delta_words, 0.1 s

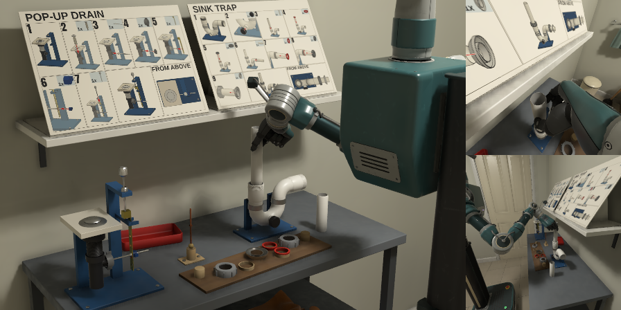R 72 488 1716, -50 81 32, 55 1 83, 16, tips 15 25 124, 15 67 125, 7 45 64, -10 43 57, -22 42 51. Base. Camera 757, 0 29 96, 100 0 0

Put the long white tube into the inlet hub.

R down 13 close 15t500508499i501491498m500500501r500500500l500500500 B500500500
